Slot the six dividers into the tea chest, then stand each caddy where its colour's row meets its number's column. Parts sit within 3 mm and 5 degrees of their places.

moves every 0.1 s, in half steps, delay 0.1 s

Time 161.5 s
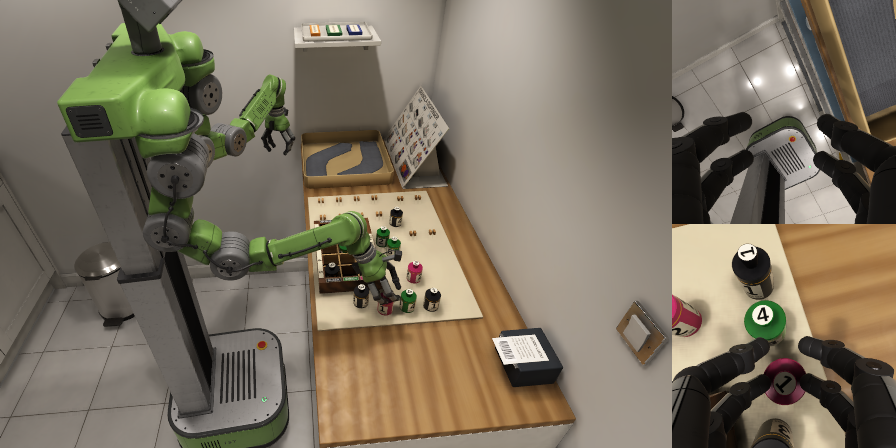C539 R539724449549586491482500402023t518481647i518520647m482522647r482480647e433685447 L446711633500600500592500461054t518535647i518465646m482465646r482535647e413665565

Rt500505498i500491497m500490497r500510497
hold
Ri500496499
hold
R500494498
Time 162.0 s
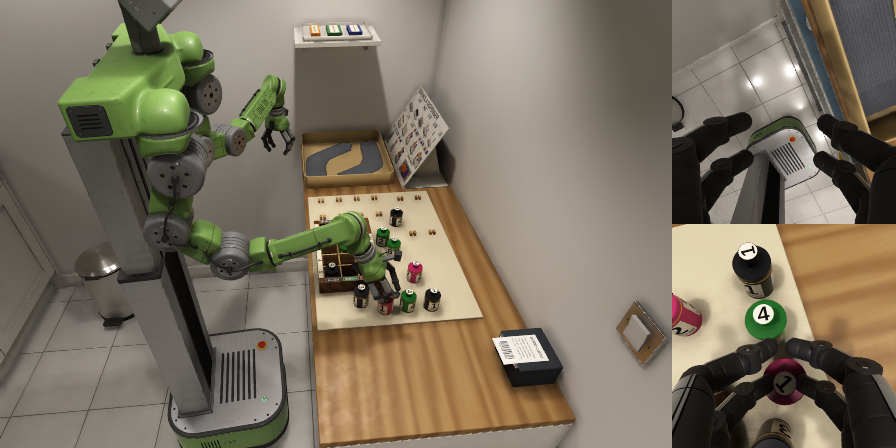C539 R539724449549587491482500402005t518488645i518509644m482516646r482484646e433685447 L446711633500600500592500461054t518535647i518465646m482465646r482535647e413665565

R500476498r500507497
R498454500
R494434511500502500500
R491424528500504500500
R487432556500506500500
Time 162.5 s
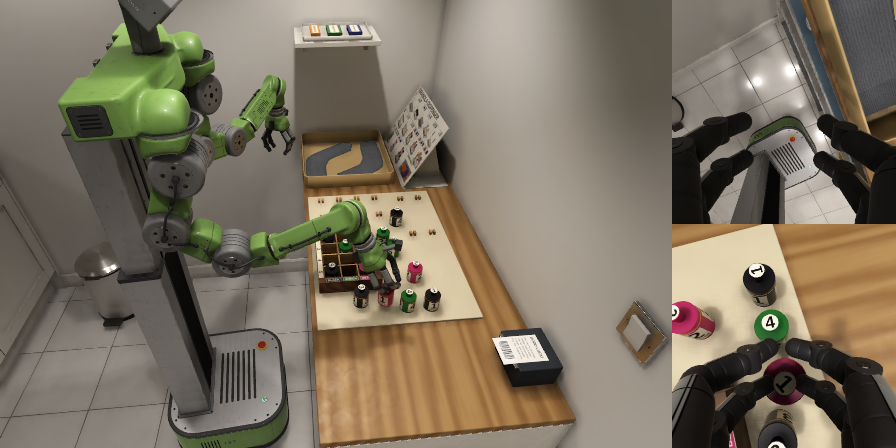C539 R539713451549586490481500402005t518488645i518509644m482516646r482485646e434683448 L446711633500600500592500461054t518535647i518465646m482465646r482535647e413665565

R483448579500506502500
R482464593500508502500
R481476598500510500500
R479486598500510500500
R477490598502510500500
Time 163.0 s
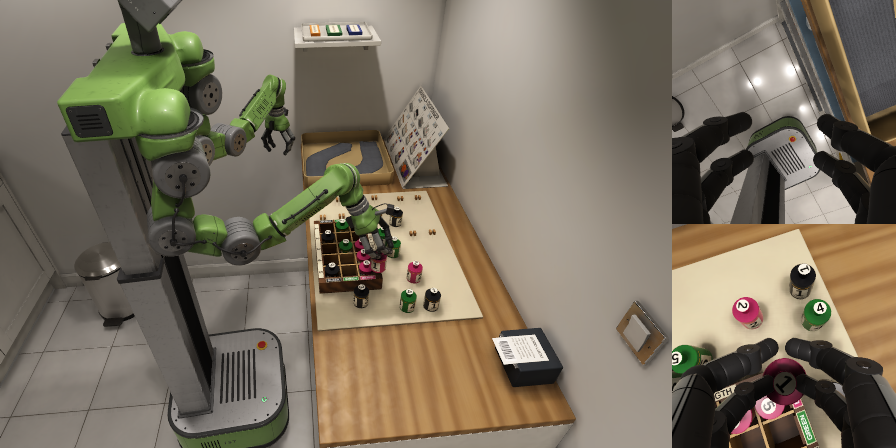C539 R534703474548586486473499404005t518488645i518509644m482516646r482485646e438678454 L446711633500600500592500461054t518535647i518465646m482465646r482535647e413665565

R477492598502510500500
R479496600502512500500
R479500600500512502500
R479504598500510502500
R479504598502508500500
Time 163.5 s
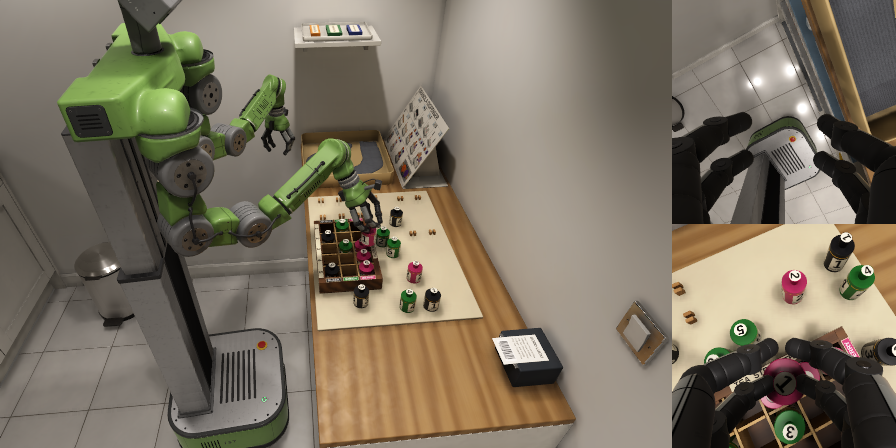C539 R529702498547587481464499407005t518488645i518509644m482516646r482485646e443674466 L446711633500600500592500461054t518535647i518465646m482465646r482535647e413665565

R479504598502506500500
R478508596502506500500
R479512588502506500500
R484518564
R489522539502502500500
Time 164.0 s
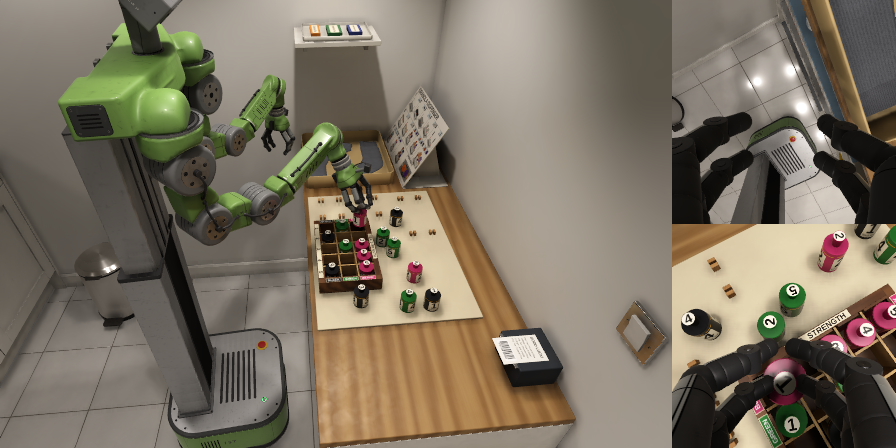C539 R524704525545586478457499410005t518488645i518509644m482516646r482485646e447669481 L446711633500600500592500461054t518535647i518465646m482465646r482535647e413665565

R495516515
R496504503
hold
hold
hold
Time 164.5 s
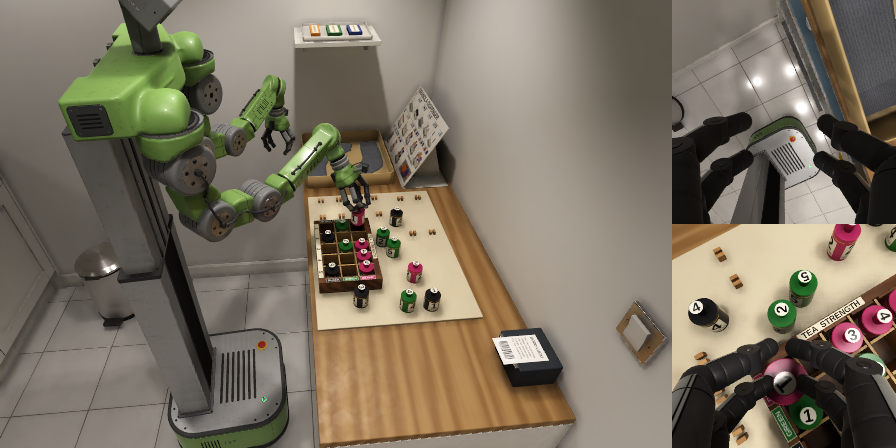C539 R523708530545587478456500410005t518488645i518509644m482516646r482485646e448669485 L446711633500600500592500461054t518535647i518465646m482465646r482535647e413665565

R497502496
R497510495
R497518495
R497526496
R498534498
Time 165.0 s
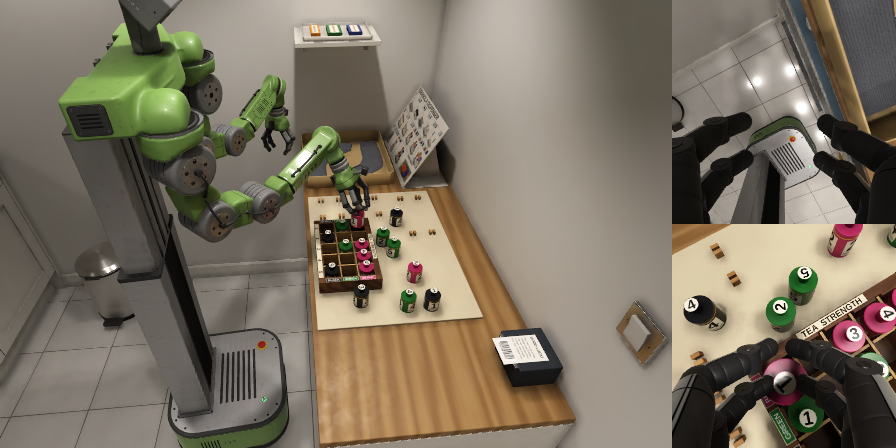C539 R523710530545587478456500410005t518488645i518509644m482516646r482485646e447670484 L446711633500600499592500461054t518535647i518465646m482465646r482535647e413665565

R498538498
R500538498
R500536498
R497528496
R497518496
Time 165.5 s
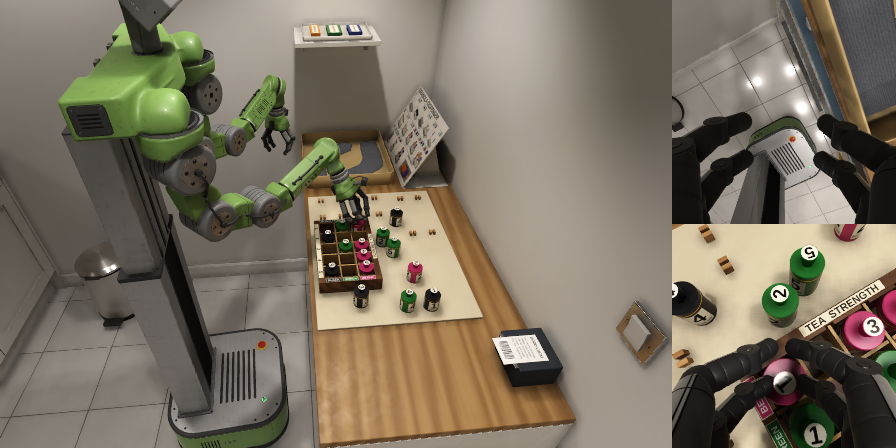C539 R523721530545587478456500410005t518488645i518509644m482516646r482485646e447674484 L446711633500600500592500461054t518535647i518465646m482465646r482535647e413665565

R497508496
hold
R498500498
hold
hold
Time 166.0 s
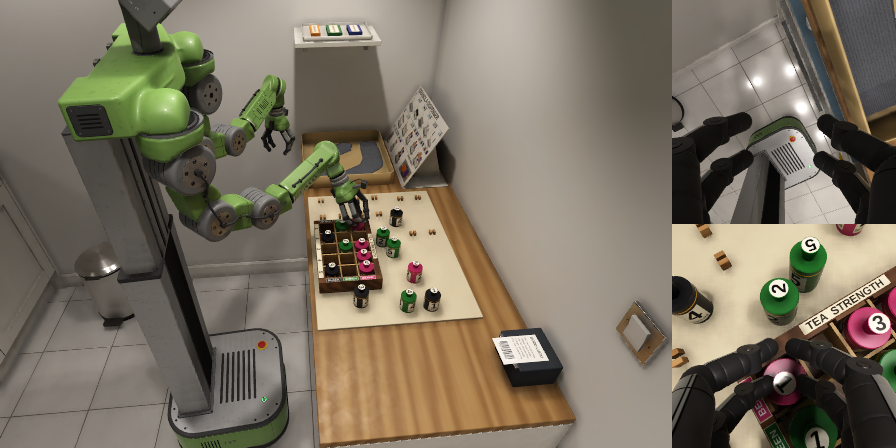C539 R523722530545587478457500410005t518488645i518509644m482516646r482484646e447675483 L446711633500600500592500461054t518535647i518465646m482465646r482535647e413665565

R497498496t500495501i500506502m500499499r500501499
Rt500484502i500517503m500510500r500489501
R500496498t500478502i500524503m500518501r500482501
R500496498t500482501i500521501m500518500r500481500
Ri500513500m500512500r500488500
R497494496m500505500
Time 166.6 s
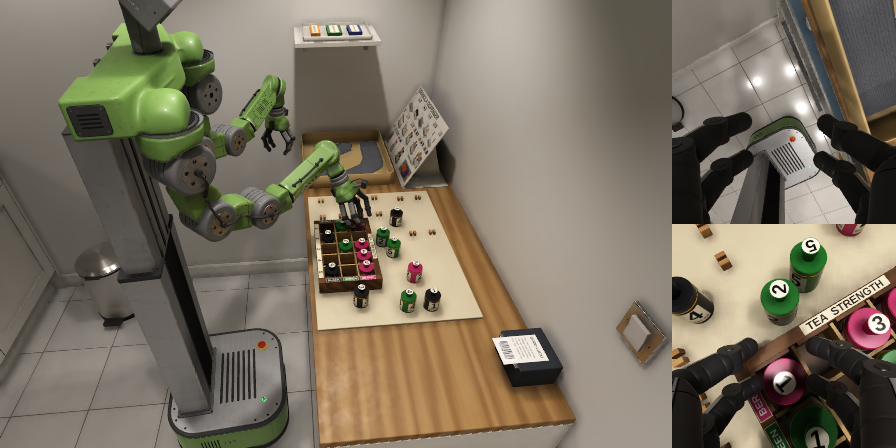C539 R523722530545587478457500410045t518468647i518529647m482530647r482470647e447674483 L446711633500600500592500461054t518535647i518465646m482465646r482535647e413665565

R500480498
R504470501500498500500
R520476510500490498500
R534490518500480498500
R545496524500472498500
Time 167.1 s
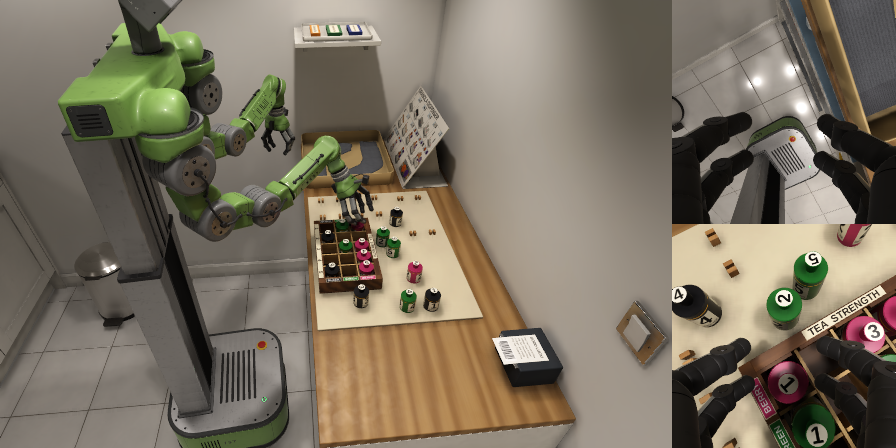C539 R525718531546586480459500409054t518465647i518535646m482535647r482465647e448673484 L446711633500600500592500461054t518535647i518465646m482465646r482535647e413665565

R550496525499468496500
R545498524499464494500
R539498521501462494500
R536496517501462496500
R534496516501464496500
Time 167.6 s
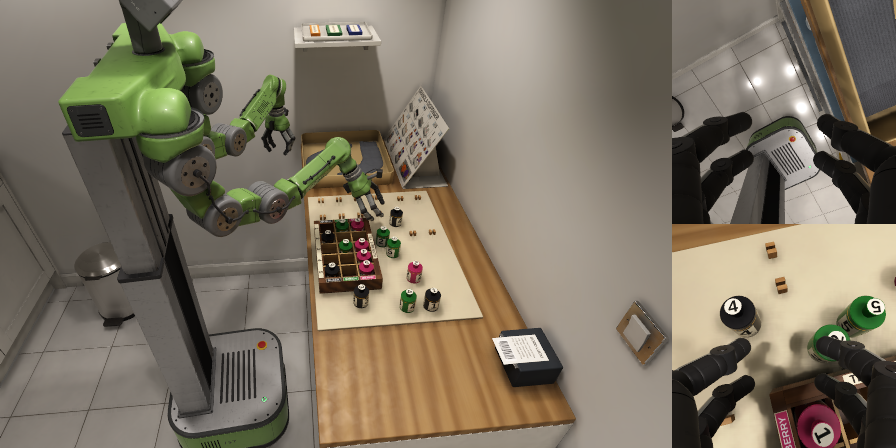C539 R537718538553585493488499401054t518465647i518535646m482535647r482465647e453671485 L446711633500600499592500461054t518535647i518465646m482465646r482535647e413665565

R536498515503464495500
R536500517503462495500
R538498519501462494500
R541498521501464494500
R547498523503466495500
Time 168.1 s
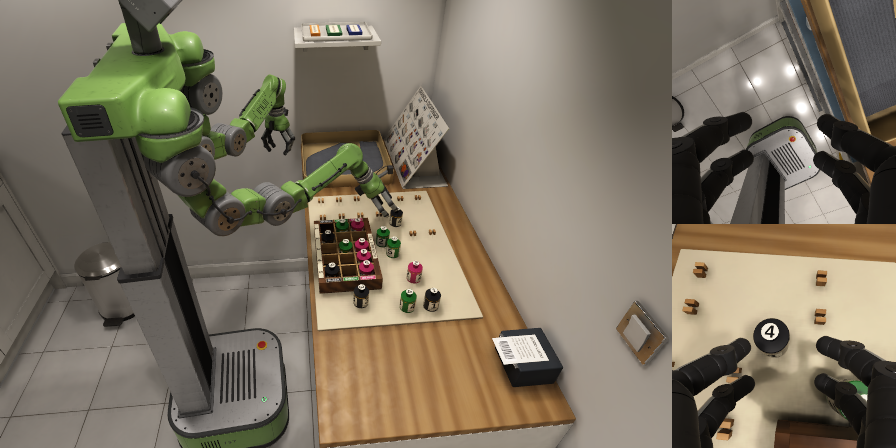C539 R548718544555583512522500402054t518465647i518535646m482535647r482465647e457671484 L446711633500600500592500461054t518535647i518465646m482465646r482535647e413665565

R552498524504468497500
R541500521502476498500
R525504511502486498500
R509504504
R500500500502498500500
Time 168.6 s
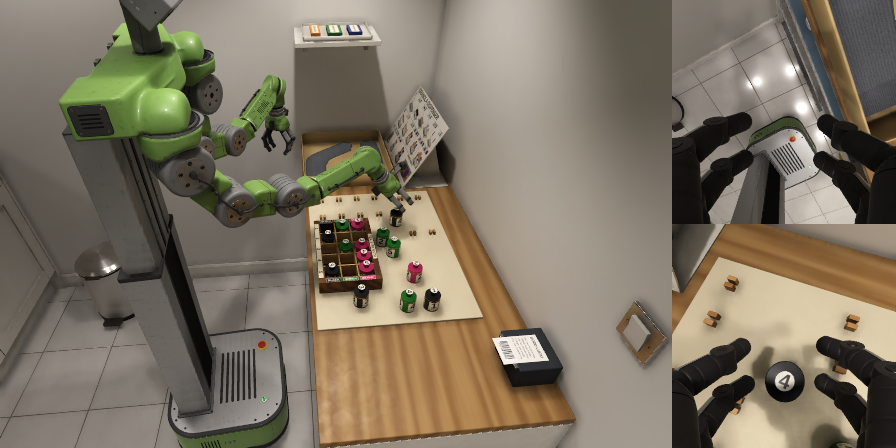C539 R559718551553581526544500410054t518465647i518535646m482535647r482465647e466665485 L446711633500600500592500461054t518535647i518465646m482465646r482535647e413665565

hold
hold
R497512495t500503500i500497500m500497500r500503500
R495526493t500508500i500492500m500491500r500508500
R495526495t500512500i500488500m500488500r500512500
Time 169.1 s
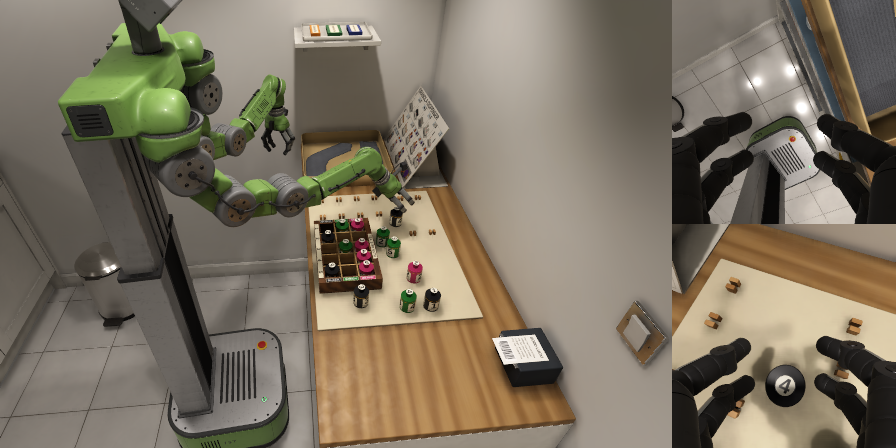C539 R559719551552581527545500411053t518465647i518535646m482535647r482465647e466665485 L446711633500600500592500461054t518535647i518465646m482465646r482535647e413665565

R495514497t500512500i500488500m500488500r500512500
R498504498t500512500i500488500m500487500r500512500
Rt500505500i500495500m500495500r500505500
Rt500503499i500495498m500494498r500506498
Rt500506498i500491497m500490497r500509497
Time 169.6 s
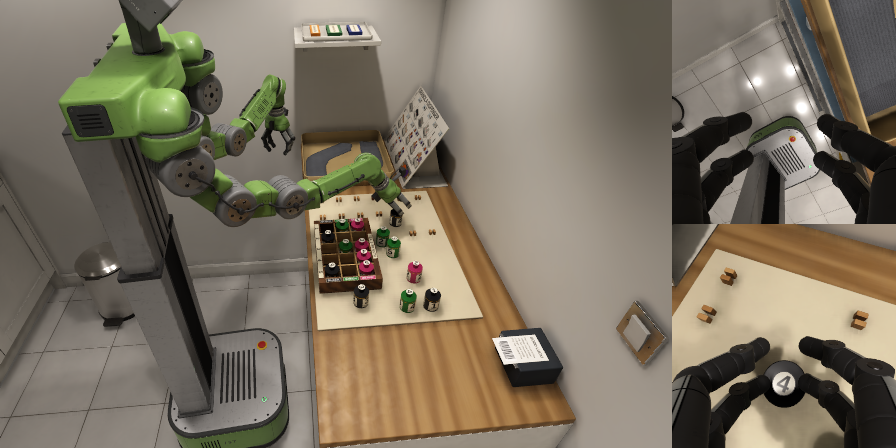C539 R559724550552581527545500411021t518482647i518520647m482519647r482480647e466667485 L446711633500600500592500461054t518535647i518465646m482465646r482535647e413665565

Rm500491497r500509497
hold
R497496496
R497492496i500499500
R495472495500504500500
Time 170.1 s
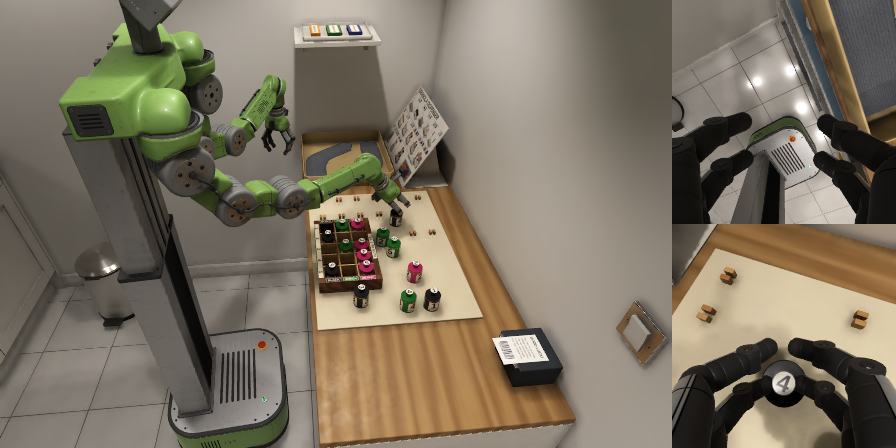C539 R559724550552581527545500411007t518488645i518511644m482516646r482483645e466667485 L446711633500600500592500461054t518535647i518465646m482465646r482535647e413665565

R490448492500510500500
R473430475500518500500
R454426454500526500500
R441438438500534500500
R433454432500538500500
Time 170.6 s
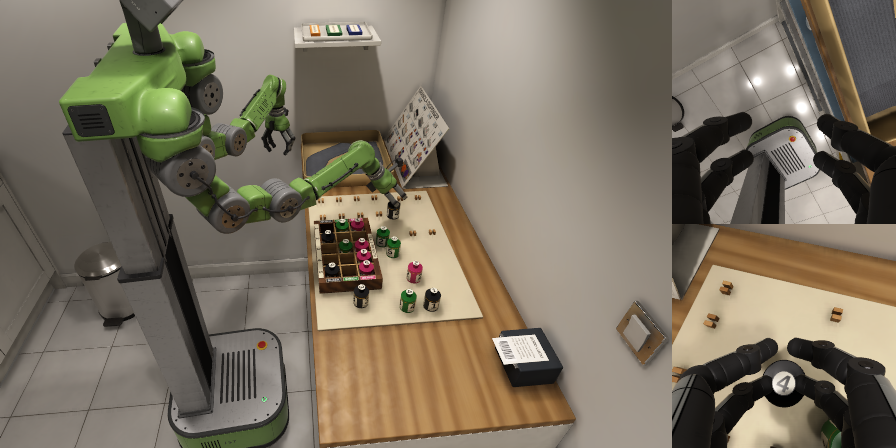C539 R554710545555581520534500406007t518488645i518511644m482516646r482483645e460669482 L446711633500600499592500461054t518535647i518465646m482465646r482535647e413665565

R434470434498540500500
R441480438498540500500
R446486445498540502500
R449490447498540502500
R449492447498540500500
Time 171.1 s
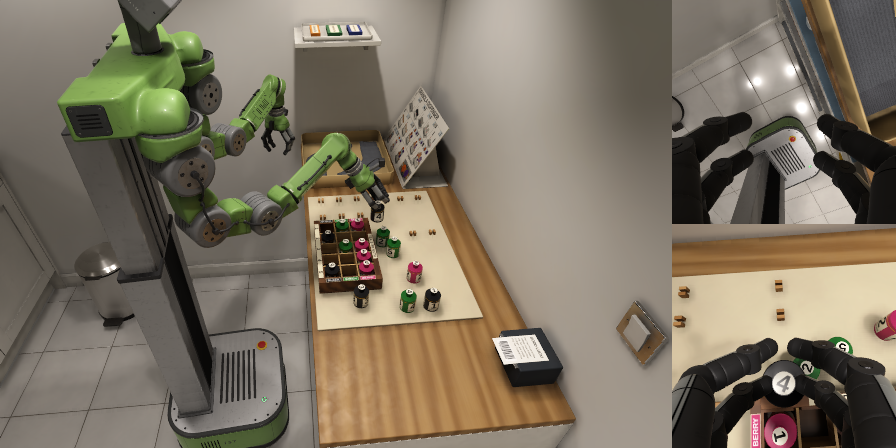C539 R538702529559581500500501400007t518488645i518511644m482516646r482483645e448674476 L446711633500600499592500461054t518535647i518465646m482465646r482535647e413665565

R449494447498540500500
R449494447500540500500
R448496445498540500500
R446498443498540502500
R441500440498540502500
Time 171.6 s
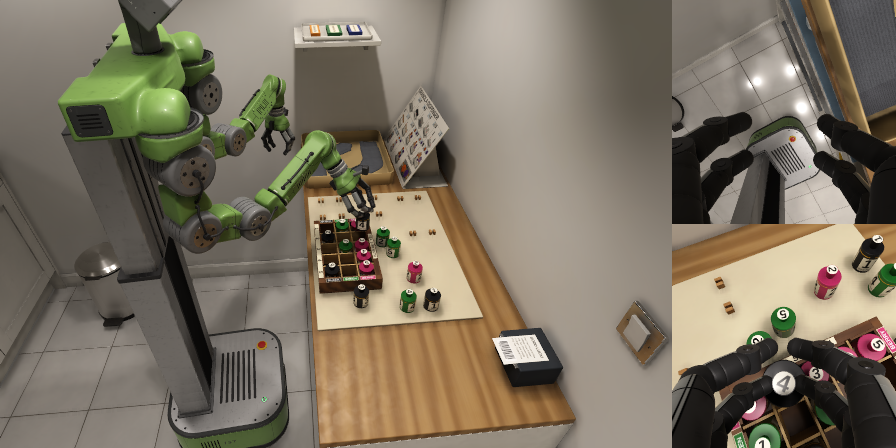C539 R524701515556581480465501406007t518488645i518511644m482516646r482483645e441675473 L446711633500600499592500461054t518535647i518465646m482465646r482535647e413665565

R436502433498540500500
R433502428498540500500
R428508423498536502500
R428518425498532502500
R446528443498524500500
